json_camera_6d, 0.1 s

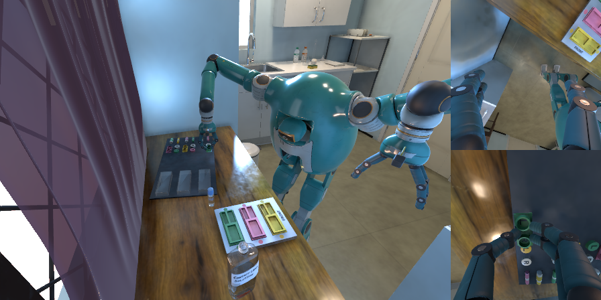R -94 -19 1188, 0 86 52, -99 5 -10, 13, tips 0 -16 146, 12 13 146, -12 13 147. L 418 95 565, 2 85 53, -68 -37 63, 126, tips 0 75 145, 12 -74 147, -12 -74 147. Base. Camera 689, -2 -85 -53
{"right": {"position": [-0.094, -0.019, 1.188], "rotation": [0.111, 0.513, -0.851, -0.994, 0.055, -0.097], "gripper": 0.013, "thumb": [0.000, -0.016, 0.146], "index": [0.012, 0.013, 0.146], "middle": [-0.012, 0.013, 0.147]}, "left": {"position": [0.418, 0.095, 0.565], "rotation": [-0.732, 0.370, -0.572, -0.681, -0.374, 0.630], "gripper": 0.126, "thumb": [0.000, 0.075, 0.145], "index": [0.012, -0.074, 0.147], "middle": [-0.012, -0.074, 0.147]}, "base": [0.000, 0.000, 0.000]}

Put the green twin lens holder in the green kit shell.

{"right": {"position": [-0.067, 0.005, 1.138], "rotation": [0.129, 0.507, -0.852, -0.992, 0.058, -0.115], "gripper": 0.000, "thumb": [0.000, -0.006, 0.142], "index": [0.012, 0.008, 0.144], "middle": [-0.012, 0.005, 0.144]}, "left": {"position": [0.418, 0.095, 0.565], "rotation": [-0.732, 0.370, -0.572, -0.681, -0.374, 0.629], "gripper": 0.126, "thumb": [0.000, 0.075, 0.145], "index": [0.012, -0.074, 0.147], "middle": [-0.012, -0.074, 0.147]}, "base": [0.000, 0.000, 0.000]}
